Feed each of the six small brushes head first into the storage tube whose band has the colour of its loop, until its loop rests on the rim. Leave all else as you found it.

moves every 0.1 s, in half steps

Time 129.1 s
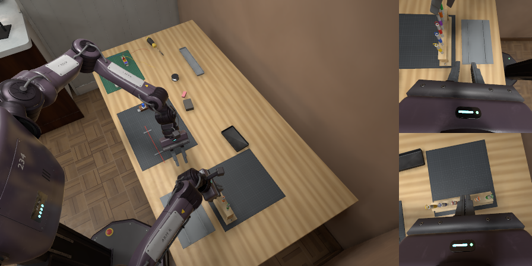C556 R508745342549585520539499408001e444674253 L469741368524578442408500462026e391644424

R497512498
R498504496
hold
hold
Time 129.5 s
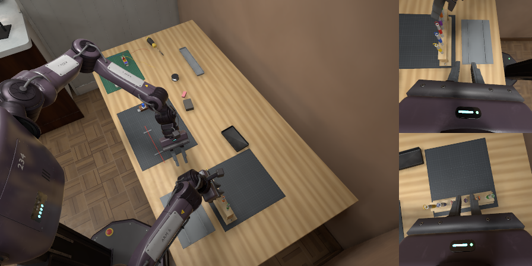C556 R508746341549585520539500408020e444674253 L469741368524578442408500462026e391644424

R498498499
hold
hold
hold
R498484496
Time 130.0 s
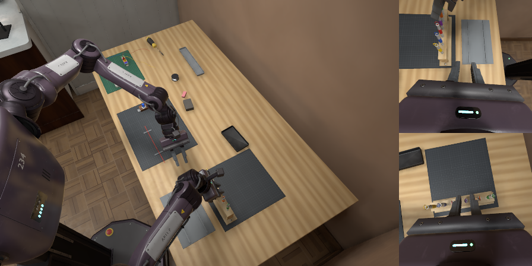C556 R508746342549585520539499408020e444674253 L469741368524578442408500462026e391644424

R498468496
R496444489
R492428481
R488432466e503502467
